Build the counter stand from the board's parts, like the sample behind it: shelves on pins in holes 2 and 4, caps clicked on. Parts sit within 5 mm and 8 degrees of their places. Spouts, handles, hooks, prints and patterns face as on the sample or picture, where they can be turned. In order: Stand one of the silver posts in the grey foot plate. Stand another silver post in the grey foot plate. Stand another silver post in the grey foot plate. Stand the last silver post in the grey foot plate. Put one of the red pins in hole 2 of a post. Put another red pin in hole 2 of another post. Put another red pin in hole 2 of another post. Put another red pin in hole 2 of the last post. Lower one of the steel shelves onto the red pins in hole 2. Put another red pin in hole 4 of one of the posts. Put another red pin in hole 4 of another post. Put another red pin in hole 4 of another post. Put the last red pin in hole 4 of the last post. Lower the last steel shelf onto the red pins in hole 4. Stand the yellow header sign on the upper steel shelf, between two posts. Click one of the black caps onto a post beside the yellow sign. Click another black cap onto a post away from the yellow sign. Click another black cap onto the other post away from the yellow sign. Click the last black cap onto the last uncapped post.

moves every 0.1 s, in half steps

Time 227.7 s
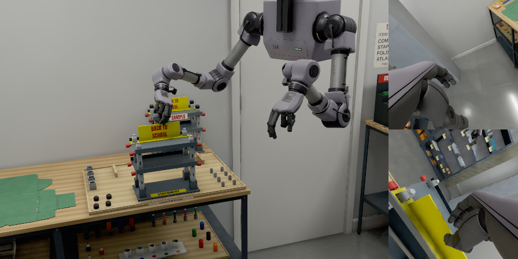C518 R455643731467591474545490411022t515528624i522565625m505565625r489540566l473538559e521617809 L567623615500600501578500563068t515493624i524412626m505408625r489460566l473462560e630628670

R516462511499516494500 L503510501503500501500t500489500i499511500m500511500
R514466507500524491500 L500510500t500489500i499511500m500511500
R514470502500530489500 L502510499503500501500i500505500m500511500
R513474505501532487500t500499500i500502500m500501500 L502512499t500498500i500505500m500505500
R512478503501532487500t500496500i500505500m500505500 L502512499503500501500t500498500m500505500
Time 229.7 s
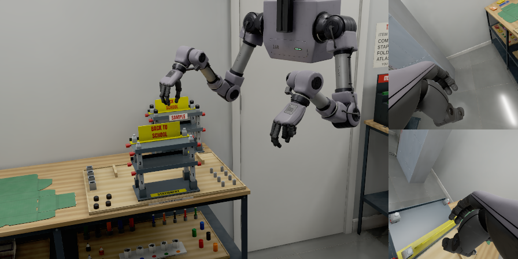C518 R468623735496600499430496429038t515520624i523573625m505573626r489540566l473538559e535627792 L568632615498600508578497562036t515478624i523427626m505427625r489460566l473462560e639628670

R507492501501520493500
R504496500500512496500
R501498502501506497500
hold
hold
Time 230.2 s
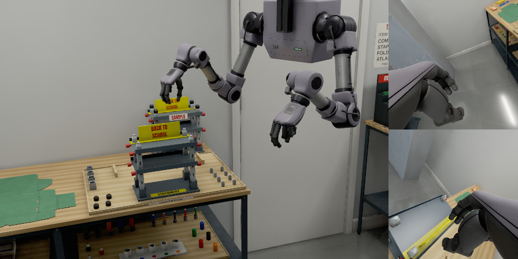C518 R469622735500600500422500437038t515520624i523573625m505573626r489540566l473538559e536627786 L567632615498600508578497562036t515478624i523427626m505427625r489460566l473462560e639628670

hold
B501500498
B505501490
R499500498 B510503476
B516505460
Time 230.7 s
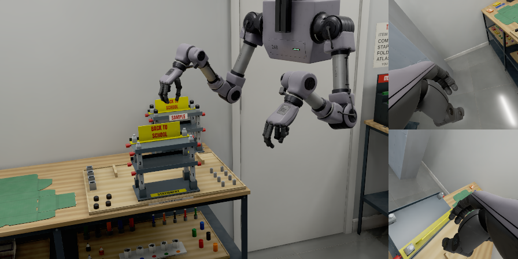C518 R466622740500600500419500441038t515520624i523573625m505573626r489540566l473538559e536627787 L559632615498600508581497558036t515478624i523427626m505427625r489460566l473462560e635628667

B521506448
B526506438
B528506432
L500500500 B529507430
B528507431
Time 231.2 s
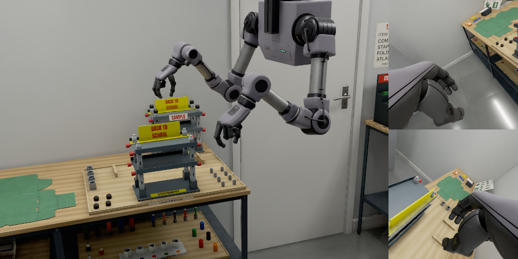C518 R458622764500600500407500463038t515520624i523573625m505573626r489540566l473538559e537627793 L517632621500600508593497536036t515478624i523427626m505427625r489460566l473462560e605628653

B525506438
B521505447
B517504458
B511503472
B505502486
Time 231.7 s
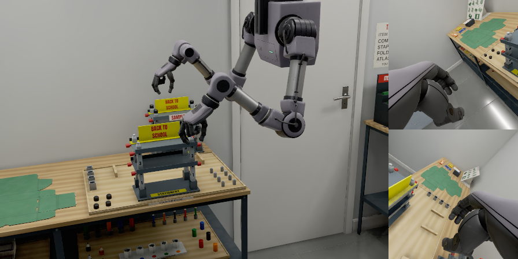C518 R456621782500600500402500478038t515520624i523573625m505573626r489540566l473538559e539627797 L491632630502600508598497521036t515478624i523427626m505427625r489460566l473462560e580628647

B503502492
B505505483
B510510467
B515514452
B520516441
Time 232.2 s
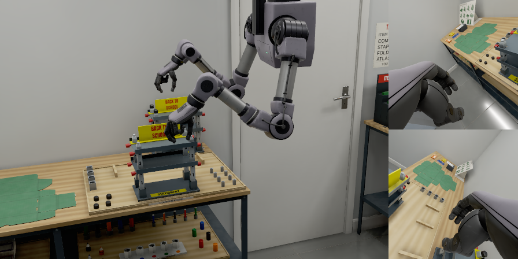C518 R459622791500600500401500490038t515520624i523573625m505573626r489540566l473538559e542627797 L476632637503600508600497509036t515478624i523427626m505427625r489460566l473462560e569628644

B522518433
B522519431
B523519430
R500500500 B522518434
B518516442
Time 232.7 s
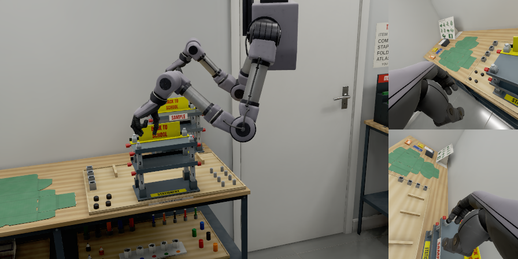C518 R468622811500600500401500516038t515520624i523573625m505573626r489540566l473538559e550627796 L445632657505600507599497483036t515478624i523427626m505427625r489460566l473462560e536628641

B515513451
B511510466
B506505481
B502502491
B501505487
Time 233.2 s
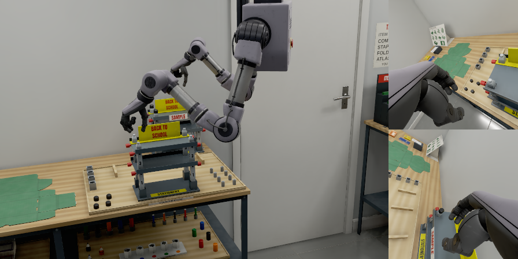C518 R473622818500600500403500525038t515520624i523573625m505573626r489540566l473538559e554627794 L435632667505600506596497474036t515478624i523427626m505427625r489460566l473462560e522628642

B504511474
B507517458
B509521445
B510525436
B511527431
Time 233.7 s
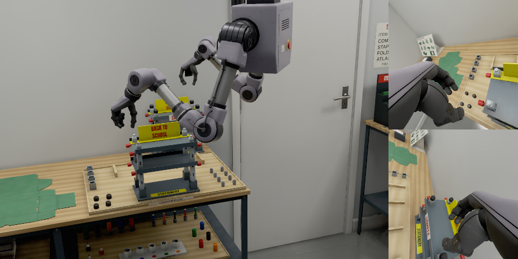C518 R488622825500600500410500543038t515520624i523573625m505573626r489540566l473538559e561627788 L422632685506600505590497456036t515478624i523427626m505427625r489460566l473462560e505628643

B512528429
B511526432
B510523439
B508520448
B507516460
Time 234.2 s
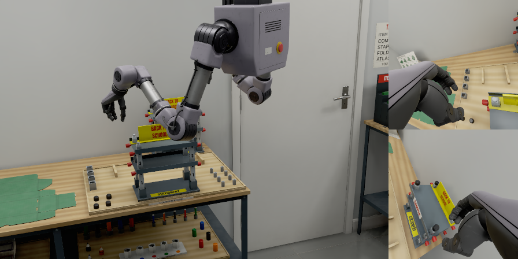C518 R507622831499600500422500563038t515520624i523573625m505573626r489540566l473538559e570627777 L410632709507600504577497436036t515478624i523427626m505427625r489460566l473462560e480628650

B504510474
hold
hold
hold
hold
hold
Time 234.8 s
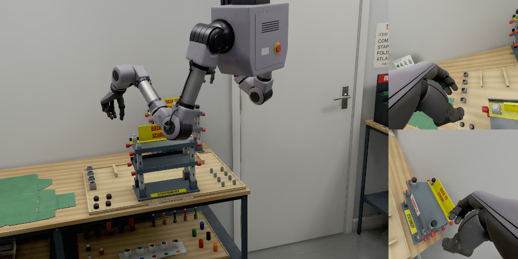C518 R510622831500600500424500565038t515520624i523573625m505573626r489540566l473538559e572627774 L409632712507600504575497434036t515478624i523427626m505427625r489460566l473462560e476628652

hold
E505500
E521500
E545500
E574500
E601500
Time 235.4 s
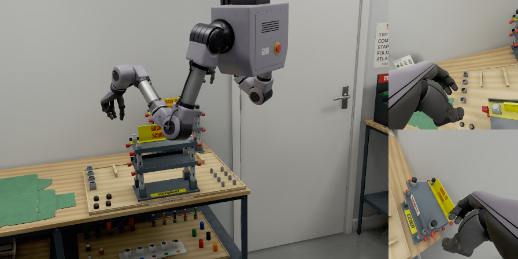C518 R510622831500600500424500565038t515520624i523573625m505573626r489540566l473538559e571627774 L409632712507600504575497434036t515478624i523427626m505427625r489460566l473462560e476628652

E625500
E645500
E659500
E667500
E671500
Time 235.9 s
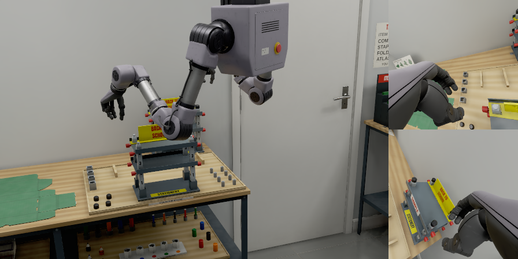C518 R510622831500600500424500565038t515520624i523573625m505573626r489540566l473538559e571627774 L409632712507600504575497434036t515478624i523427626m505427625r489460566l473462560e476628652

E668500
E657500
E641500
E620500
E595500
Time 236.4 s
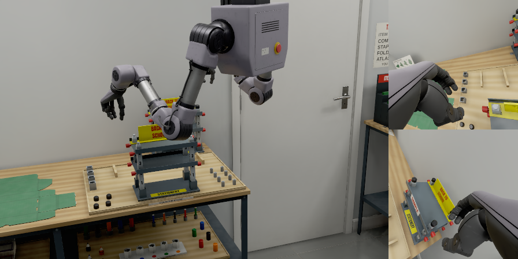C518 R510622831500600500424500565038t515520624i523573625m505573626r489540566l473538559e572627774 L409632712507600504575497434036t515478624i523427626m505427625r489460566l473462560e476628652

E565500
hold
hold
hold
hold
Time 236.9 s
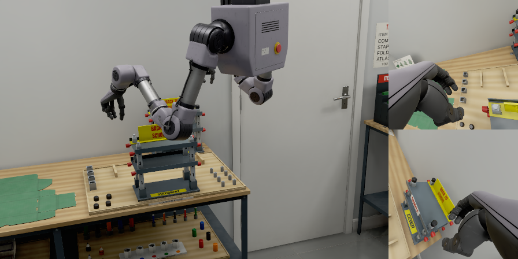C518 R510622831500600500424500565038t515520624i523573625m505573626r489540566l473538559e572627774 L409632712507600504575497434036t515478624i523427626m505427625r489460566l473462560e476628652

hold
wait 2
L496508497
L491520494502500498500
L483540491505502497500
L478558488507504497500
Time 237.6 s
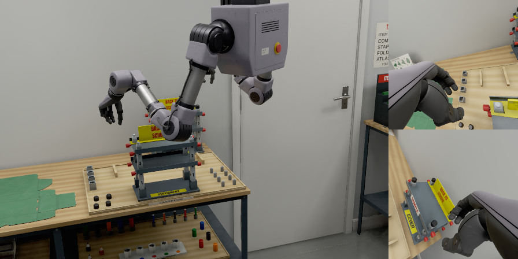C518 R510622831500600500424500565038t515520624i523573625m505573626r489540566l473538559e572627774 L407638711509599506574497433036t515478624i523427626m505427625r489460566l473462560e475627647

L470574484507506495500
L467584481507506493500
L463592481505506493500
L465592481503506493500
L463592481500506492500
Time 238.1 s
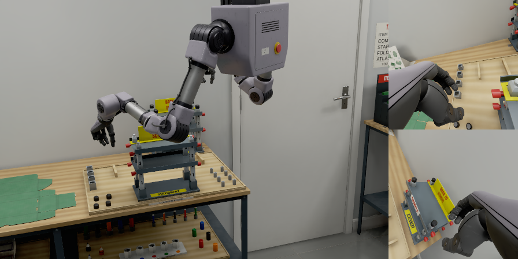C518 R510622831500600500424500565038t515520624i523573625m505573626r489540566l473538559e572627774 L398662706517598509570494429036t515478624i523427626m505427625r489460566l473462560e473624638

L463592481495504495500
L465592483494500499500
L467592483493498503500
L467590481493498507500
L467592481492498511500
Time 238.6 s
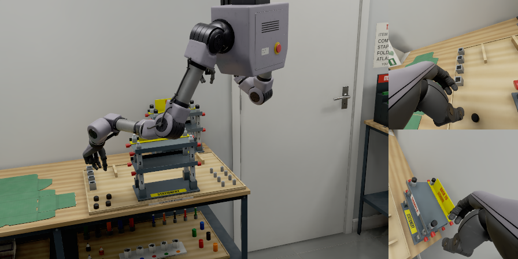C518 R510622831500600500424500565038t515520624i523573625m505573626r489540566l473538559e571627774 L388688701517599503570491429036t515478624i523427626m505427625r489460566l473462560e469624647

L471590480493496517500
L475582481494496519500
L479574480497498518500
L483558484499500516500
L490536490500500512500
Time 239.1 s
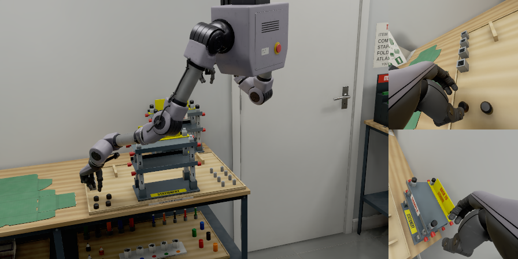C518 R510622831500600500424500565038t515520624i523573625m505573626r489540566l473538559e571627774 L382707696503600501572499430036t515478624i523428626m505427625r489460566l473462560e466624655

L495522495499498508500
hold
hold
L500500500
hold
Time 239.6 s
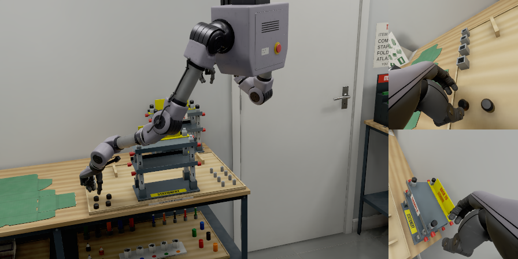C518 R510622831500600500424500565038t515520624i523573625m505573626r489540566l473538559e571627774 L381709695500600500572500431036t515478624i523428626m505427625r489460566l473462560e466624657

hold
L500504500
L500510500
L500518500500502500500
L500524500
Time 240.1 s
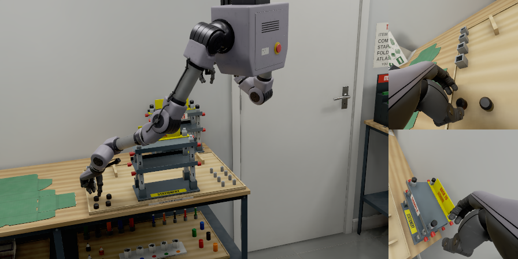C518 R510622831500600500424500565038t515520624i523573625m505573626r489540566l473538559e572627774 L381712695500600500572500431036t515478624i523428626m505427625r489460566l473462560e465623658

L500526500
L500524500t500499500i500502500m500502500
L500516498t500496500i499506500m500505500
L500510498
Lt500497500i499506500m500505500
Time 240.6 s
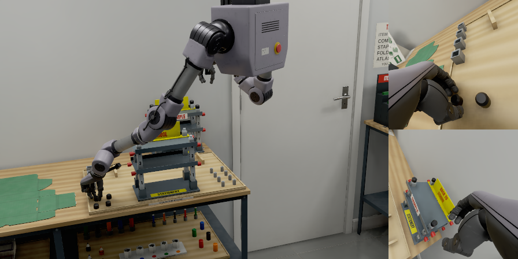C518 R510622831500600500424500565038t515520624i523573625m505573626r489540566l473538559e571627774 L381717695500600500572500430027t515475624i522433626m505432625r489460566l473462560e461621663

Lt500497500i499506500m500505500
Li499506500m500505500
Lt500497500i499506499m500505500
Lt500497500i499506499m500505500
Lt500501500i500501500m500505500
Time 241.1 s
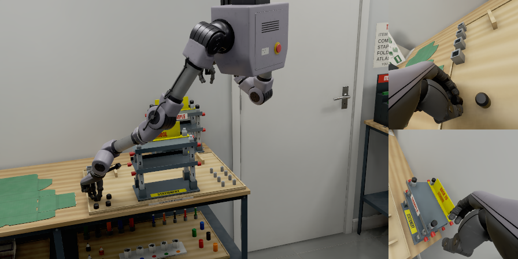C518 R510622831500600500424500565038t515520624i523573625m505573626r489540566l473538559e571627774 L381717695500600500572500430018t515473624i522440626m505439625r489460566l473462560e461621663

Lm500505500
L500494500t500493499i500504499m500503499
L500486500t502477494i499511496m500508496r500500498l500500498
L502476500t502475492i499512496m500508495r500500497
L502462502t503474491i499513495m500511494r500500497l500500497
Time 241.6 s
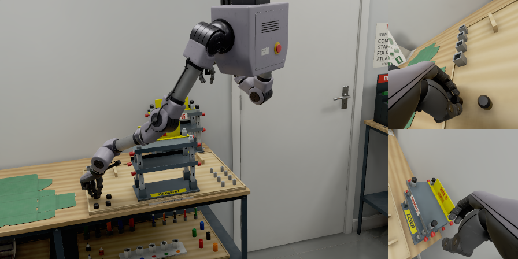C518 R510622831500600500424500565038t515520624i523573625m505573626r489540566l473538559e572627774 L381713695500600500572500430015t515471624i522441626m505441625r489460564l473462558e463622660

L506446509499500496500t503473490i499514494m500512494r500500497
L513434517498500491500t503472489i499516493m500513493r500500497l500500498
L522424525498500489500i499516494r500500497l500500498
L532418526498502487500t504469487i499517493m500515492r500500497l500500498
L539414528498506489500t504465485i498519492m500516492r500499497l500500498
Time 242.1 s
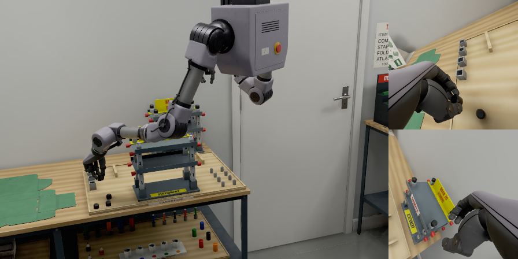C518 R510622831500600500424500565038t515520624i523573625m505573626r489540566l473538559e572627774 L387693701508600498571493430014t515470624i522440625m505441625r489460559l473462554e471626652

L542412526501510492500t504464483i498521491m500517491l500499498
L546414527505514495500r500499498l500499498
L545414529506518501500t505464483r500499498l500499498
L547416533505520507500
L551418534502522511500
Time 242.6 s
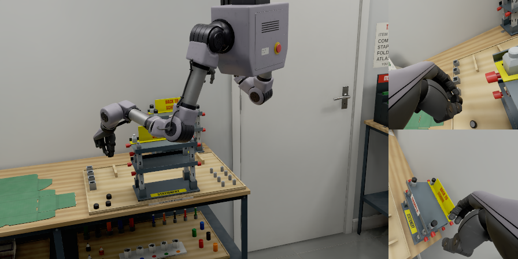C518 R510622831500600500424500565038t515520624i523573625m505573626r489540566l473538559e571627774 L400669709505600499560496420014t515470624i522440625m505441625r488458556l472461552e477628645

L558420536498520512500r500499500l500499499
L562426536496516511500
L566436537496512509500
L569444535497506506500
L563460530500502498500
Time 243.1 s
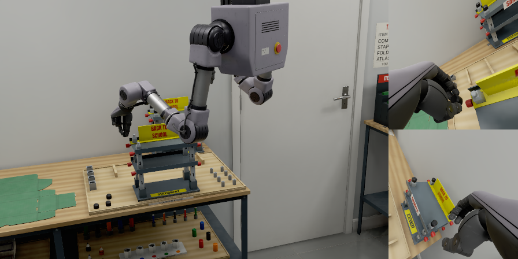C518 R510622831500600500424500565038t515520624i523573625m505573626r489540566l473538559e571627774 L416652717496600496552499415014t515470624i522440625m505441625r488457556l472460551e491632655

L552474524505500495500
L535488517505500495500
L520498510505500495500t505471488i499517493m500514493r500499499
L507500503t504475491i499515494m500512494
hold
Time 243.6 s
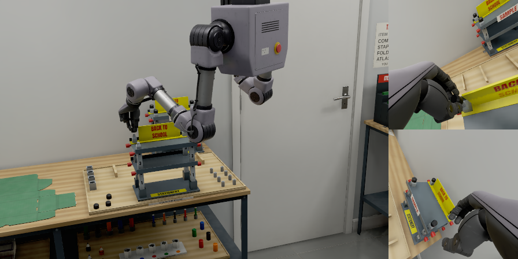C518 R510622831500600500424500565038t515520624i523573625m505573626r489540566l473538559e571627774 L425648721500600500552500415014t516470624i522440625m505441625r488456555l472460551e498633661

hold
hold
L500502500
hold
L502504500
L502508498
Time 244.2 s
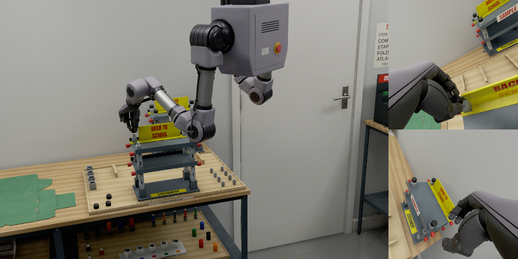C518 R510622831500600500424500565038t515520624i523573625m505573626r489540566l473538559e572627774 L425649721500600500552500415014t516470624i522440625m505441625r488456555l472460551e498633661

L500510498
L498510500502500500500
L500512500
L500512500
L500508500
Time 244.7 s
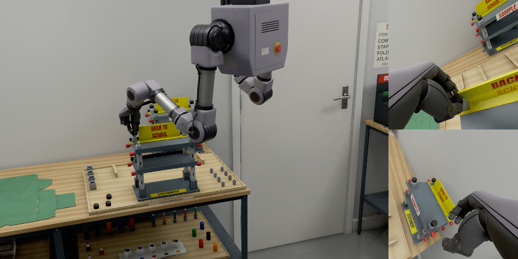C518 R510622831500600500424500565038t515520624i523573625m505573626r489540566l473538559e572627774 L425652721500600501552501415014t516470624i522440625m505441625r488456555l472460551e499633659

L500506500
hold
hold
hold
L500502500t504465484i498520491m500516491r500501501
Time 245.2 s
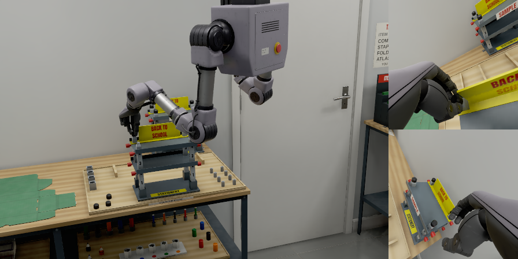C518 R510622831500600500424500565038t515520624i523573625m505573626r489540566l473538559e571627774 L425652721500600501552501415014t516470624i522440625m505441625r488456555l472460551e499633659

L500506500t504463482i498522490m500517490
L502510498
L505514497t505463482
L505518497t506459478i498524489m500520489
L507524495t507455474i498527487m500523487
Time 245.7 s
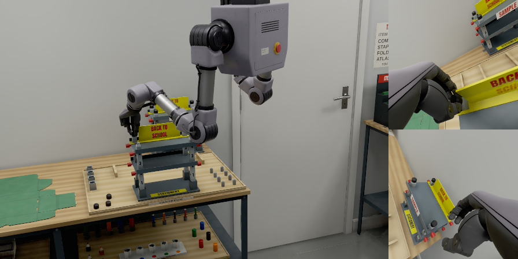C518 R510622831500600500424500565038t515520624i523573625m505573626r489540566l473538559e572627774 L425653721499600502552502415013t515470624i522441625m505441624r488457556l472460551e500633658

L507526495t508451469i498529484m500525485
Li498528485
L507524495
Li498528486
L507520497
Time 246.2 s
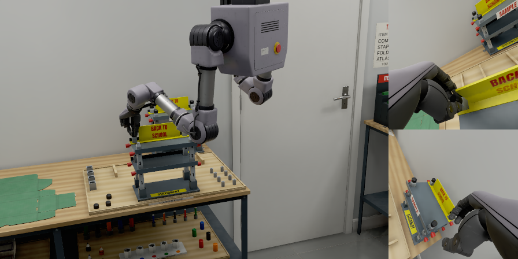C518 R509622831500600500424500565038t515520624i523573625m505573626r489540566l473538559e572627774 L425654720499600502552503415013t515469623i522441625m505441624r488457556l472460551e501633658

L507514497
L504506499
L500498500
L500496502
L500494502
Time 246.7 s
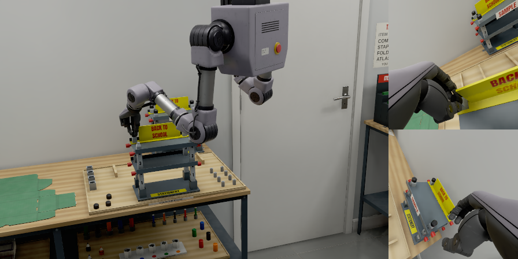C518 R510622831500600500424500565038t515520624i523573625m505573626r489540566l473538559e571627774 L425653721500600501552501415013t515469623i522441625m505441625r488457556l472460551e500634659

hold
L498494500
hold
hold
L500498500
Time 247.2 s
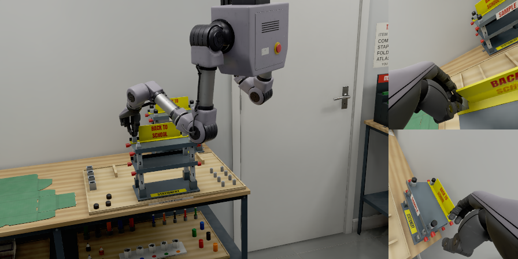C518 R510622831500600500424500565038t515520624i523573625m505573626r489540566l473538559e571627774 L425653721500600501552501415013t515469623i522441625m505441625r488457556l472460551e499633659

L500500500t506460480i498522490m500520489
L500502500t502485496i499508498m500507497
L500502500t500501500i500499500m500499500
hold
Lt500500499m500499500
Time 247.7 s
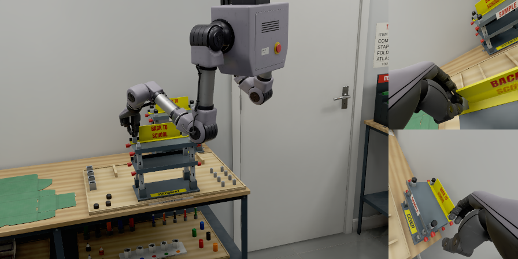C518 R510622831500600500424500565038t515520624i523573625m505573626r489540566l473538559e571627774 L425653721500600501552501415018t515472624i522439626m505439625r488457556l472460551e500633659

L500496500i500499500m500499500
L500488500t500501500i500498500m500497500
L500474500t500504500i501493500m500493500r500501503l500501502
L500462500t500508501i501491500m500490500r500502506l501502505
L496450497t500506501i501492500r500502506l501502506
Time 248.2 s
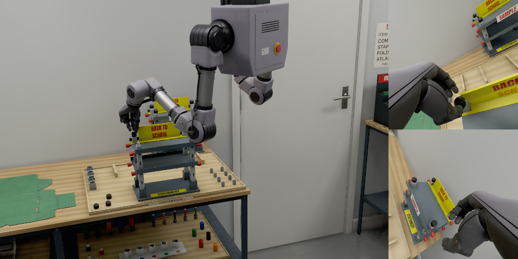C518 R510622831500600500424500565038t515520624i523573625m505573626r489540566l473538559e572627774 L425648721500600501552501415029t515476624i522432626m505432625r488459559l473461553e498633660

L493442495r500501505l500501505
L484452487500500502500r500501504l500500504
L475476481502502502500
L462512472r500500502
L455546467500504498500
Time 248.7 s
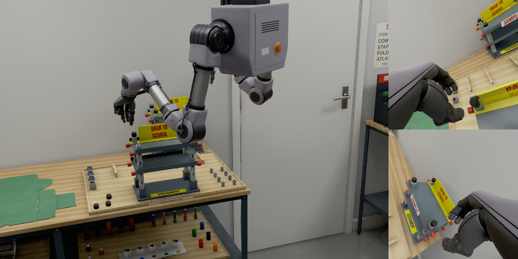C518 R510622831500600500424500565038t515520624i523573625m505573626r489540566l473538559e572627774 L419640716499600502551502414036t515479625i523428626m505428625r489460565l473462559e487631652

L456572465501508496500
L454584463501510496500
L455588461501514494500
L454586463503516494500
L454586463503518496500
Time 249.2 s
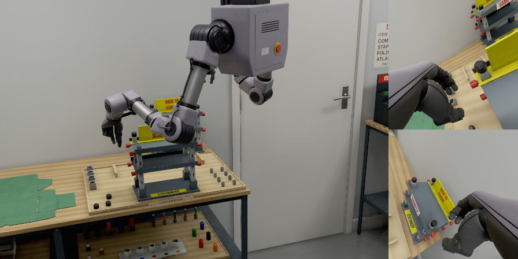C518 R510622831500600500424500565038t515520624i523573625m505573626r489540566l473538559e572627774 L407662706504600502541500409036t515479625i523428626m505428625r489460566l473462559e477625634

L456590465502518498500
L461592472502516500500
L469590482499512504500
L476590487499508506500
L483588495499506506500
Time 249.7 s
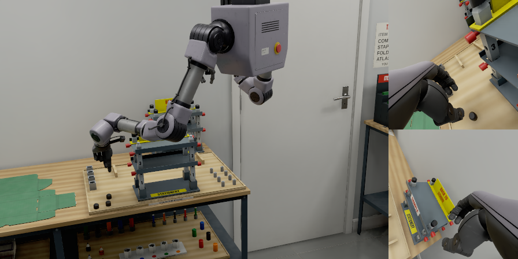C518 R510622831500600500424500565038t515520624i523573625m505573626r489540566l473538559e571627774 L397684700504600502529501404036t515479625i523428626m505428625r489460566l473462559e470624639

L488580498497504506500
L494574501497500506500
L496564499
L498554500
L496538501498500502500
